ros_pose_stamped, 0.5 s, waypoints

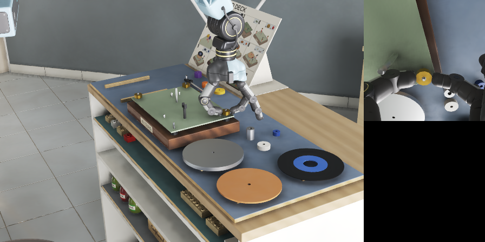R 749 -146 75, 0 0 -100, 100 -7 0, 22, tips 0 -25 158, 30 98 175, 0 21 160, -30 95 177. Base. Camera 291 -1661 795, 19 89 -42, 97 -22 -4
pose: {position: {x: 0.7487, y: -0.1456, z: 0.0753}, orientation: {x: 0.732, y: 0.681, z: -0.002, w: 0.001}}
gripper: {position: 0.0222}
thumb: {thumb_x: 0.0000, thumb_y: -0.0246, thumb_z: 0.1580}
index: {index_x: 0.0303, index_y: 0.0977, index_z: 0.1755}
middle: {middle_x: 0.0000, middle_y: 0.0209, middle_z: 0.1597}
ring: {ring_x: -0.0303, ring_y: 0.0946, ring_z: 0.1766}
base: {forward: 0.0000, left: 0.0000, turn_left: 0.000}

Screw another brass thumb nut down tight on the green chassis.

pose: {position: {x: 0.7493, y: -0.1434, z: 0.0746}, orientation: {x: 0.490, y: 0.872, z: -0.001, w: -0.002}}
gripper: {position: 0.0264}
thumb: {thumb_x: 0.0000, thumb_y: -0.0274, thumb_z: 0.1575}
index: {index_x: 0.0303, index_y: 0.0981, index_z: 0.1750}
middle: {middle_x: 0.0000, middle_y: 0.0224, middle_z: 0.1598}
ring: {ring_x: -0.0303, ring_y: 0.0945, ring_z: 0.1767}
base: {forward: -0.0001, left: 0.0000, turn_left: 0.000}
